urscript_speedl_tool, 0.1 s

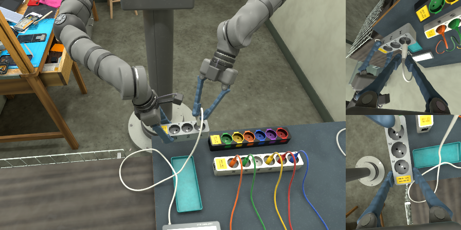R -12 663 442, 34 94 4, 11 0 -99, 49. L 92 581 452, -33 81 -49, 78 -6 -62, 11. Camera 1575, 1 79 61, 100 -1 0

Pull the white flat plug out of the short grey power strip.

speedl(in_tool([-0.039, 0.003, 0.112, 0.00, -0.11, 0.00]), a=5) # right
rq_move(174) # right
speedl(in_tool([-0.007, 0.098, 0.058, -0.23, 0.11, -0.41]), a=5) # left
rq_move(255) # left
